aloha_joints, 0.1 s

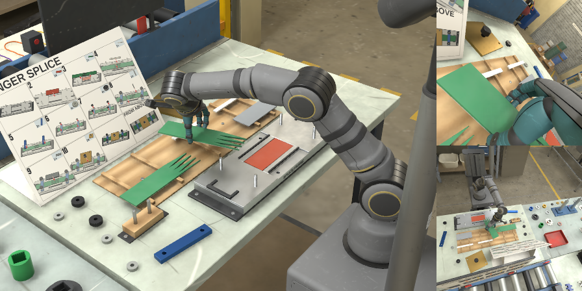R joints -24 34 -12 74 -31 74 98, 559 33 71, -1 0 -100, 26 -96 0, 52, tips 13 6 105, 20 71 106, 5 71 105. Torso joints 427. Base. Camera -328 978 953, 53 -62 -58, -77 -64 -2
[-0.422, 0.592, -0.216, 1.299, -0.545, 1.293, 1.705, 0.65, 0.013, 0.006, 0.105, 0.020, 0.071, 0.106, 0.005, 0.071, 0.105, 0.427, 0.000, 0.000, 0.000]

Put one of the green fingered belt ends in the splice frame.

[-0.384, 0.609, -0.291, 1.254, -0.447, 1.519, 1.925, 0.47, 0.013, 0.015, 0.105, 0.020, 0.068, 0.106, 0.005, 0.067, 0.104, 0.427, 0.000, 0.000, 0.000]
